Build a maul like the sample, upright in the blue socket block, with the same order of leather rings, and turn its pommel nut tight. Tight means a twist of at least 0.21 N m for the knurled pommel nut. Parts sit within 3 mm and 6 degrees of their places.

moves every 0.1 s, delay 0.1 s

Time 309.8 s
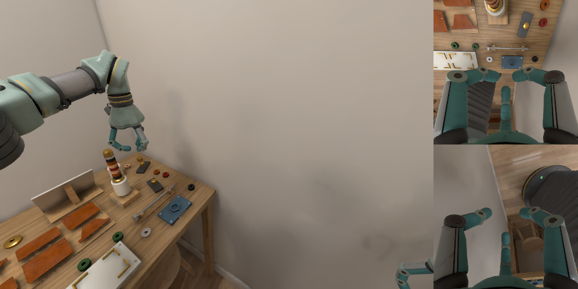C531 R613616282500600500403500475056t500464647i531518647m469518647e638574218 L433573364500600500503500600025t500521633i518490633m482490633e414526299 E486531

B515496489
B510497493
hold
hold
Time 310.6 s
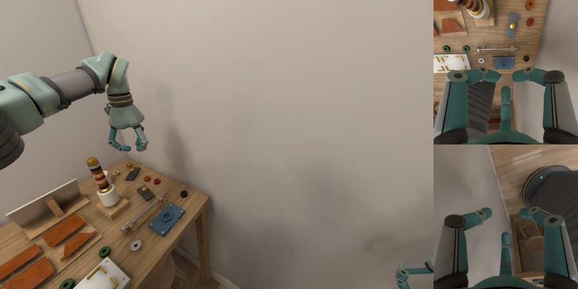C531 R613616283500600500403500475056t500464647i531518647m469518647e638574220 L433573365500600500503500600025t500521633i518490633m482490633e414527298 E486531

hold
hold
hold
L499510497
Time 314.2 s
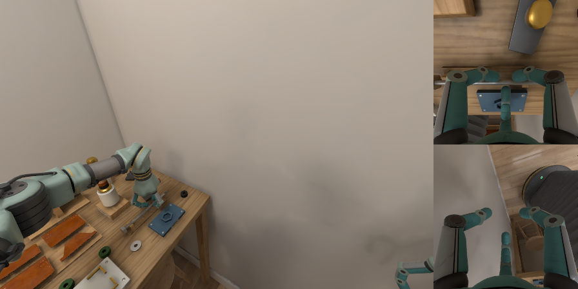C531 R613616283500600500403500475056t500464647i531518647m469518647e638574219 L434639363500600500501500600025t500521633i518490633m482490633e405567300 E486531

hold
hold
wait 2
Lt500494500i496502500m504502500
hold
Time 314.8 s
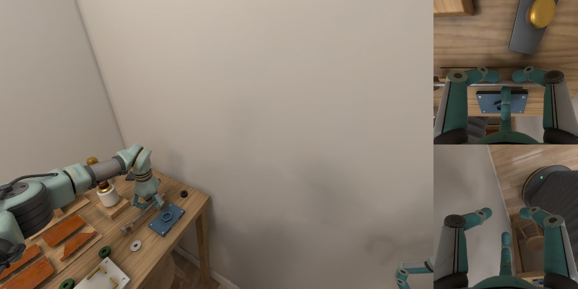C531 R613616283500600500403500475056t500464647i531518647m469518647e638574219 L434639363500600500501500600024t500520633i517490633m483490633e405567300 E486531

Li496502500m504502500
Lt500496500i496503500m504502500
Lt500496500i496503500m501500500
Lt500495500i496503500
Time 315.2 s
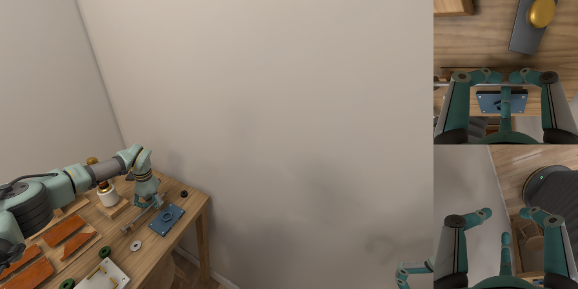C531 R613616283500600500403500475056t500464647i531518647m469518647e638574219 L434639363500600500501500600014t500514633i513493633m486492633e405567300 E486531

Lt500495499i495502500m500500499
Lt500494499i495502500
Lt500494499i495502499
Lt500494499i494502499
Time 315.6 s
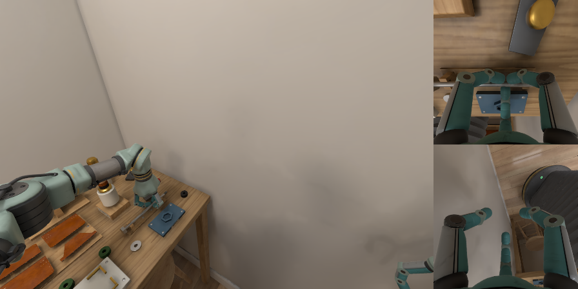C531 R613616282500600500403500475056t500464647i531518647m469518647e638574219 L434639363500600500501500600009t500509634i509496633m485491633e405567300 E486531

Lt500498498i497501498m503502498
Lt500496496i495502495m506504496
Lt500494494i492504492m510506493
Lm510506493
Lt500493495i492504494m510506494
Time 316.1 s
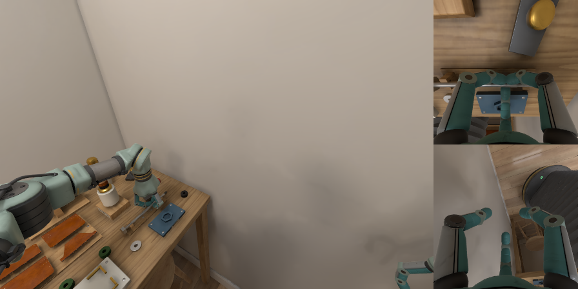C531 R613616282500600500403500475056t500464647i531518647m469518647e638574219 L434639363500600500501500600005t500508632i507497631m486491632e405567300 E486531

hold
hold
L500492497
L499485496500501500500
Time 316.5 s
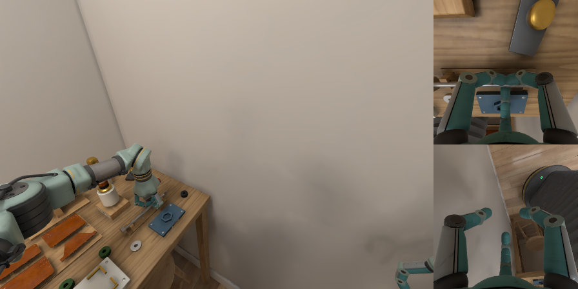C531 R613616282500600500403500475056t500464647i531518647m469518647e638574219 L434639363500600500501500600005t500508632i507497631m486491632e405567300 E486531

L497473491
L494464487t500495497i493503496m508506495
L489459480502500500500t500496498i495502497m507505496
L485459476504500498500t500495497i494502496m507506495e466480479
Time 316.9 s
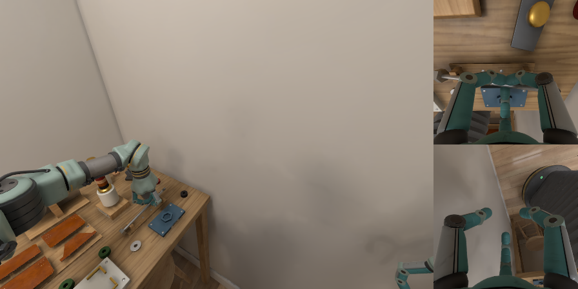C531 R613616282500600500403500475056t500464647i531518647m469518647e638574219 L433631360500600500502500600005t500507632i506498632m486491633e400560297 E486531

L482462471508500495500i493503494m508506494e454488468
L480466468512500492500t500494495i492503493m509507493
L480471468516500490500
L481477468518500489500i492503494
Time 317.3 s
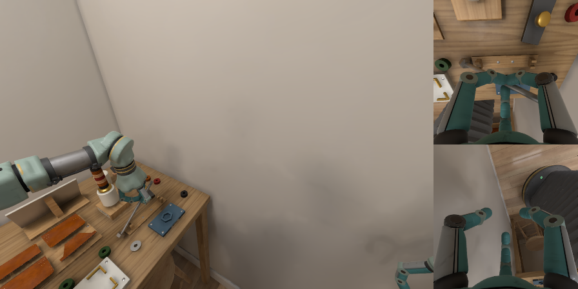C531 R613616282500600500403500475056t500464647i531518647m469518647e638574219 L428620352505599510501490600005t500507632i507498632m486491633e383557285 E486531

L484483472519500488500t500494496
L485487475520500488500
L487491477520500487500
L487493478520500487500
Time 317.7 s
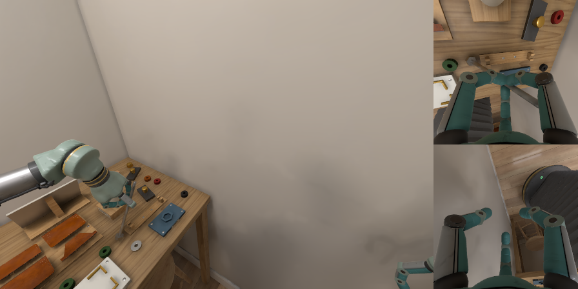C531 R613616283500600500403500475056t500464647i531518647m469518647e638574219 L423614344518593531499469595005t500507632i507498631m486491633e369563267 E486531

L487495478520500487500
L486495477520500488500
L486494477520500488500
L487491478520500488500
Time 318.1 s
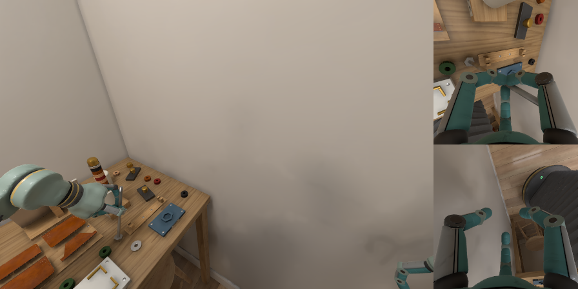C531 R613616283500600500403500475056t500464647i531518647m469518647e638574220 L419612338530581551493449585005t500507632i507498631m486491633e360569248 E486531

L490484482516500490500
L493478487512500493500
L497477493
L499481496
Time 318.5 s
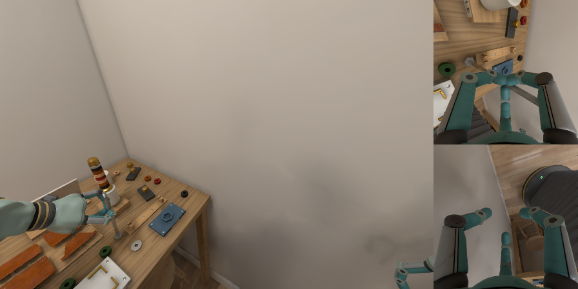C531 R613616283500600500403500475056t500464647i531518647m469518647e639574220 L416607333538567564486435575005t500507632i507498631m486491633e358570235 E486531

L500487498501501499500
hold
R500499499
L500498499500500500500
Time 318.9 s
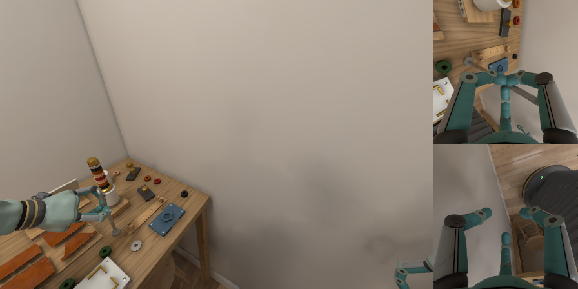C531 R613616283500600500403500475056t500464647i531518647m469518647e638574220 L416604332539565565486435574005t500507632i507498631m486491633e357569234 E486531

hold
hold
hold
L500498499
hold
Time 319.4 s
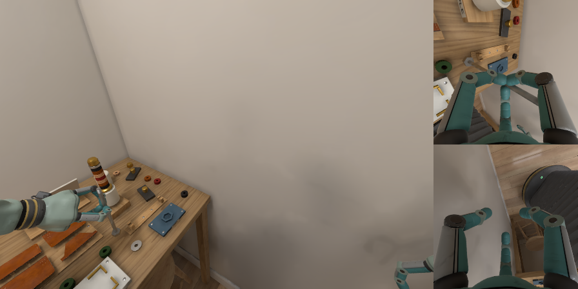C531 R613616283500600500403500475056t500464647i531518647m469518647e638574220 L416604333539566565486435574005t500507632i507498631m486491633e357569234 E486531

L500498500
L501498500
hold
hold
hold
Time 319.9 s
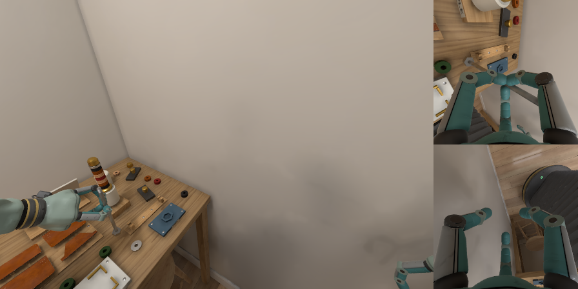C531 R613616283500600500403500475056t500464647i531518647m469518647e638574220 L417603333539566565486435574005t500507632i507498631m486491633e357569235 E486531

L503487500500501500500
L508475503500503499500
L518462509500504498500
L528457514500506498500
L539460520500506498500e511488544
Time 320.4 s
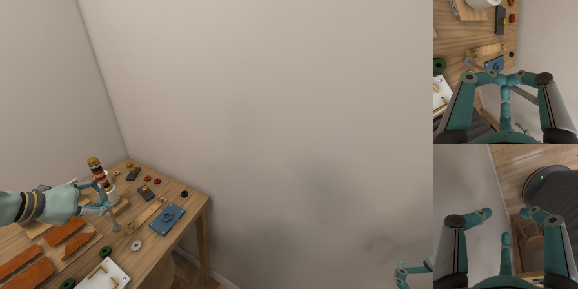C531 R613616283500600500403500475056t500464647i531518647m469518647e639574220 L420596335542565564488435575005t500507632i507498631m486491633e358567240 E486531

L546468523500507498500e516490551
L552484525500506498500e520496554
L553498526500506498500e523504553
L551515525500506497500e523514546
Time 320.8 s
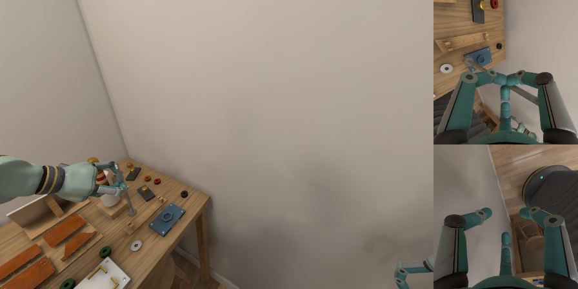C531 R613616283500600500403500475056t500464647i531518647m469518647e638574220 L435587342547564560492435576005t500507632i507498631m486491633e363565257 E486531

L545527522500507497500e523519539
L535536517500506497500
L525538512500505498500
L514533506
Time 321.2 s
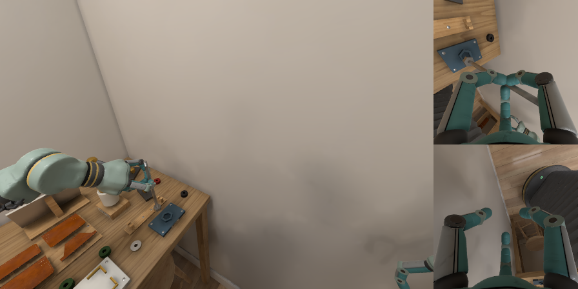C531 R613616283500600500403500475056t500464647i531518647m469518647e638574219 L449596350553563556495436577005t500507632i507498631m486491633e370572267 E486531

L507523502501502499500
L502513500
L500505499
hold
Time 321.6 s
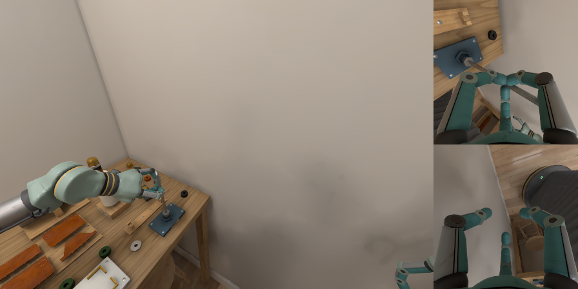C531 R613616283500600500403500475056t500464647i531518647m469518647e638574219 L452604351555562555497435576005t500507632i507498631m486491633e371576268 E486531

hold
hold
hold
hold
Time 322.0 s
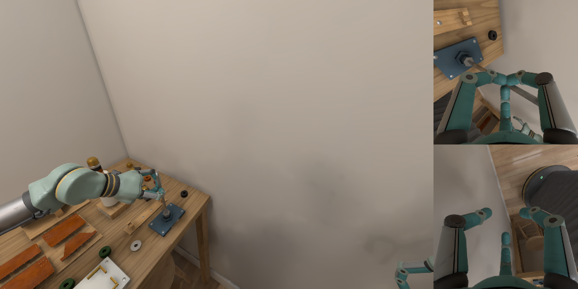C531 R613616283500600500403500475056t500464647i531518647m469518647e638574220 L452604351555562555497435576005t500507632i507498631m486491633e371576268 E486531

hold
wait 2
L499500499
L499502499
L499504500
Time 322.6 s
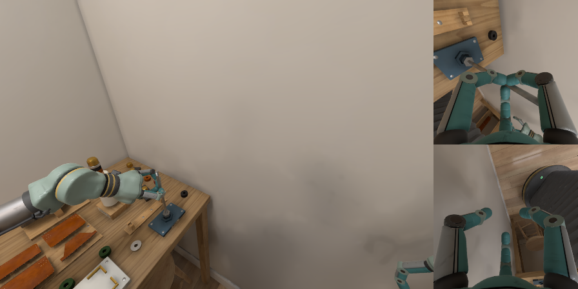C531 R613616283500600500403500475056t500464647i531518647m469518647e638574220 L452604351555562555497435576005t500507632i507498631m486491633e371576268 E486531

L499504500
L499504500499501499500
L499504499
L499503498
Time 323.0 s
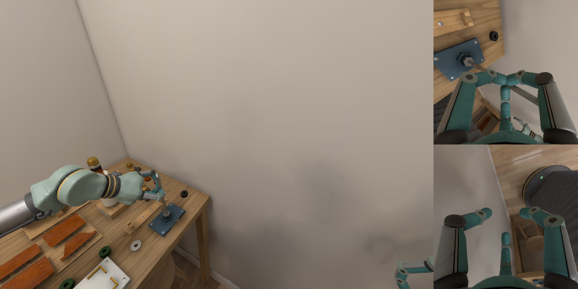C531 R613616283500600500403500475056t500464647i531518647m469518647e638574220 L452606352556562555497436577005t500507632i507498631m486491633e371577268 E486531

L500503498500500500500
L499502498
L500503498
L500503499
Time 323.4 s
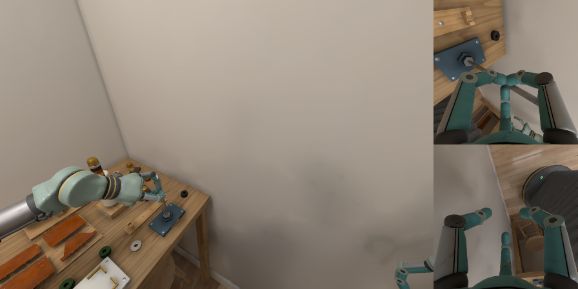C531 R613616283500600500403500475056t500464647i531518647m469518647e638574220 L452607351556562554497436577005t500507632i507498631m486491633e372578268 E486531

L500503499
L499503499
L499502499
hold
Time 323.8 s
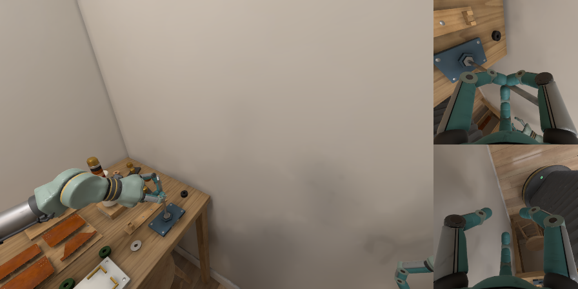C531 R613616283500600500403500475056t500464647i531518647m469518647e638574220 L452609351556562554497436577005t500507632i507498631m486491633e372579268 E486531

L500498499
L500498499
hold
hold
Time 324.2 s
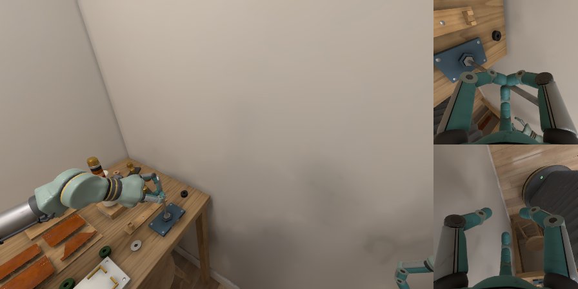C531 R613616283500600500403500475056t500464647i531518647m469518647e638574220 L452609352556563554497436577005t500507632i507498631m486491633e372579268 E486531

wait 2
L499499498t500495497i493502496m508505495
Lt500498499i497501498m503502498
Lt500501500i501500500m499500500
Lt500502500i502499500m498499500
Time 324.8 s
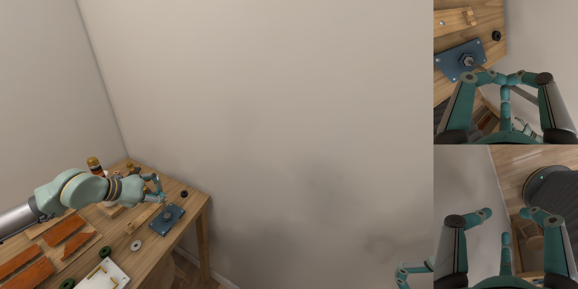C531 R613616283500600500403500475056t500464647i531518647m469518647e638574220 L452609351556563554497436577006t500508632i507498632m486491633e372579268 E486531

Lt500503500i503499500m497498500
Lt500504500i504498500m496498500
Lt500513501i511493501m491495500
Lt500515500i513491501m490495500
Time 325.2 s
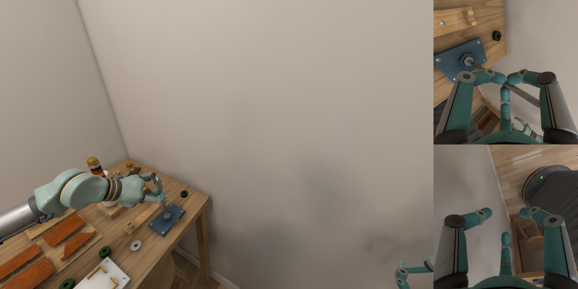C531 R613616283500600500403500475056t500464647i531518647m469518647e638574220 L452609351556563554497436577017t500514633i512495632m481488633e372579267 E486531

Lm494498500
Li506495500m500501499
hold
hold
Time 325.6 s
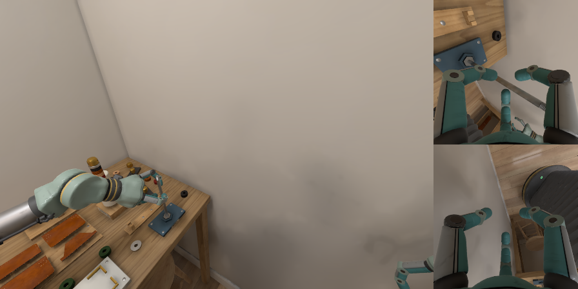C531 R613616283500600500403500475056t500464647i531518647m469518647e638574220 L452609351556563554497436577036t500526632i522488632m477487633e372579268 E486531

hold
hold
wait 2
L499498498
L492491492
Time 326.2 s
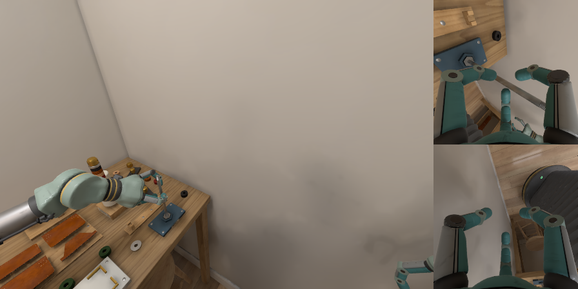C531 R613616283500600500403500475056t500464647i531518647m469518647e638574220 L452609351556563554497436577036t500526632i522487632m477487632e372579268 E486531

L484482485
L471470477499500502500
L461462473497500503500
L451459472495500506500
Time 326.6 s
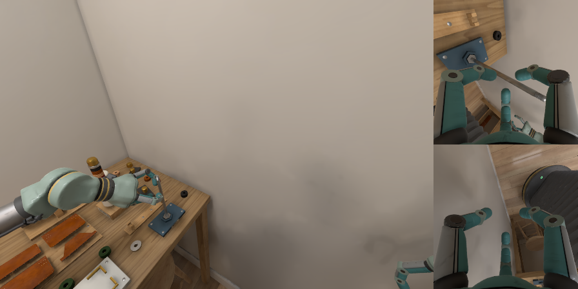C531 R613616283500600500403500475056t500464647i531518647m469518647e638574219 L446603347555563554497437577036t500526632i522487632m477487632e367574261 E486531

L445462474493500507500
L442466474492500508500
L440469475491500509500
L439471475491500509500
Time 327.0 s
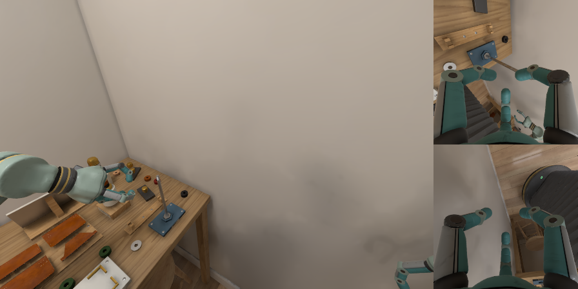C531 R613616283500600500403500475056t500464647i531518647m469518647e638574220 L429592339550571549502442582036t500526632i522487632m477487632e361563251 E486531

L438474474491500509500
L437476474491500509500
L436478474491500509500
L436479474491500509500
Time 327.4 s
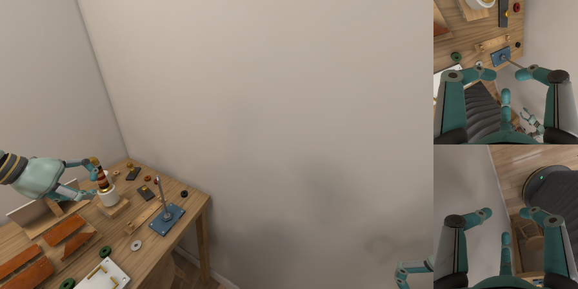C531 R613616283500600500403500475056t500464647i531518647m469518647e638574220 L408584330542580542507451587036t500526632i522487632m477487632e358556242 E486531

L436480474491500509500
L436482473491500509500
L436483473491500510500
L435484473491500510500
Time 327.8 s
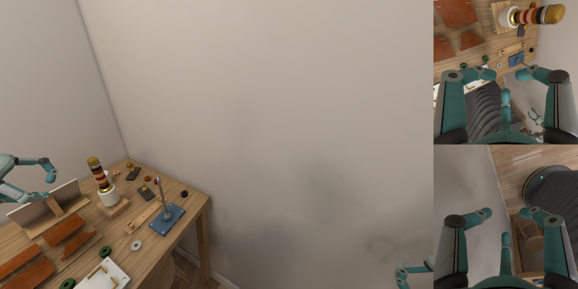C531 R613616283500600500403500475056t500464647i531518647m469518647e639574220 L387578322534588533511461591036t500526632i522487632m477487632e357551237 E486531

L436485474491500510500
L435486474491500509500
L435488473491500509500
L435489473491500510500
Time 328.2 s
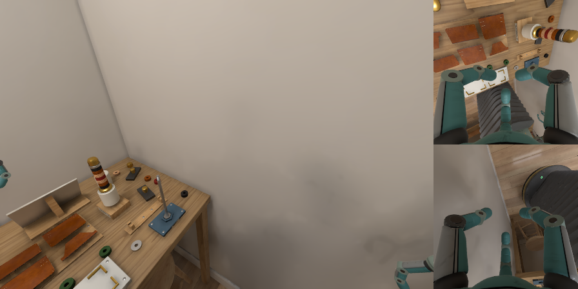C531 R613616283500600500403500475056t500464647i531518647m469518647e639574220 L366574313525594524515471595036t500526632i522487632m477487632e358545234 E486531

L435490473491500510500
L435492474491500510500
L435494474491500510500
L435497474491500510500
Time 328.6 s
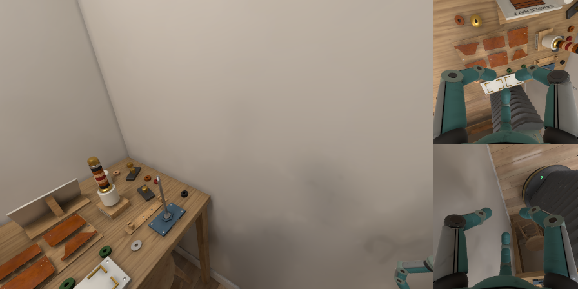C531 R613616283500600500403500475056t500464647i531518647m469518647e639574220 L344571305515598515517482597036t500526632i522487632m477487632e359539236 E486531

L435499473491500510500
L440503475491501509500
L447505478492501509500
L460507484494501507500
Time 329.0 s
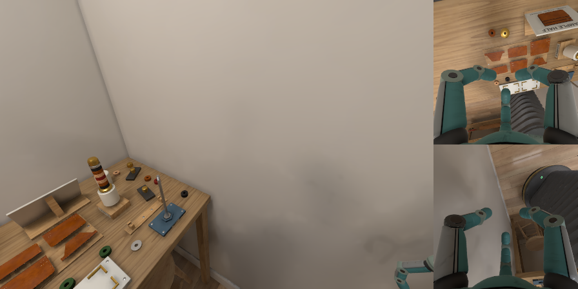C531 R613616283500600500403500475056t500464647i531518647m469518647e639574220 L323571296506600505518494598036t500526632i522487632m477487632e362534242 E486531

L472507488496500506500
L484505493
hold
hold
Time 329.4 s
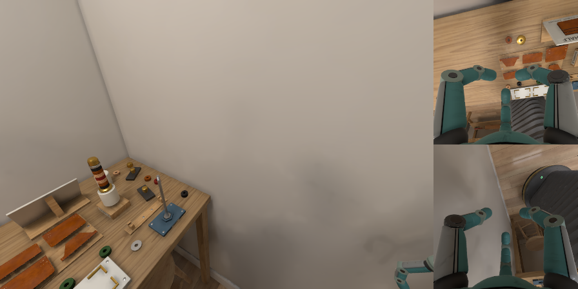C531 R613616283500600500403500475056t500464647i531518647m469518647e639574220 L314574292501600501518499598036t500526632i522487632m477487632e363534246 E486531

hold
hold
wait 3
L502499499
hold
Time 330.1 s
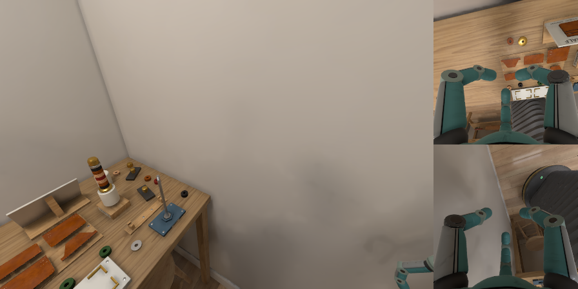C531 R613616283500600500403500475056t500464647i531518647m469518647e639574220 L313574292500600501518499598036t500526632i522487632m477487632e363534246 E486531

hold
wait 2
Lt500505505i505497505m495497505
Lt500520513i519489514m481489514
Lt500540516i536479516m464479516
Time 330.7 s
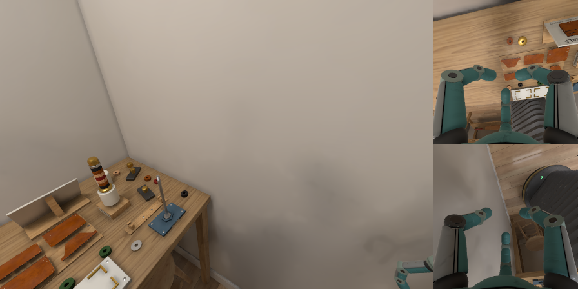C531 R613616283500600500403500475056t500464647i531518647m469518647e639574220 L314574292500600501518499598041t500529635i525486635m475486635e363534246 E486531

Lt500545510i542476509m458476509
Lt500532502
Lt500520497i516490497m484490497
hold
